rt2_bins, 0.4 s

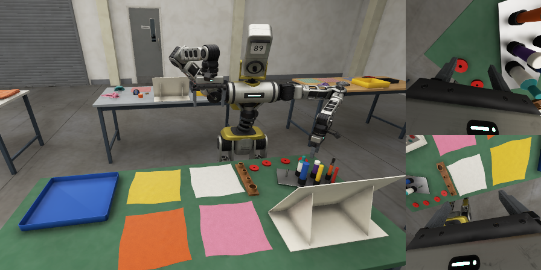R 389 -299 434, 0 0 -100, 0 -100 0, 110. L 299 325 94, 0 0 -100, 67 -74 0, 72. Base. Camera 1303 -429 738, -89 10 -44, 11 99 1

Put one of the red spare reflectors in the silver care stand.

0 128 128 128 128 128 128 0 103 123 115 128 128 178 72 128 128 128
